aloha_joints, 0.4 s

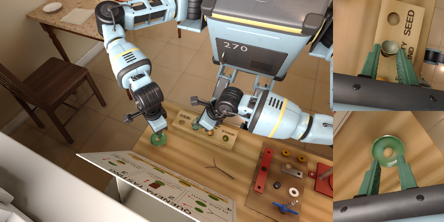R joints 129 39 -116 102 94 -70 92, 509 -204 64, 0 0 -100, -52 -86 0, 28. L joints 103 18 -91 109 74 -61 2, 403 -82 57, 0 -48 -88, -100 0 1, 27. Torso joints 386. Base. Camera 828 74 743, -50 -34 -80, -47 88 -8
[1.801, 0.312, -1.585, 1.905, 1.290, -1.067, 0.032, 0.25, 2.259, 0.681, -2.024, 1.788, 1.646, -1.219, 1.604, 0.25, 0.386, 0.000, 0.000, 0.000]

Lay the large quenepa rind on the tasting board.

[1.794, 0.309, -1.588, 1.900, 1.283, -1.061, 0.029, 0.19, 2.248, 0.678, -2.024, 1.783, 1.638, -1.211, 1.602, 0.25, 0.386, 0.000, 0.000, 0.000]
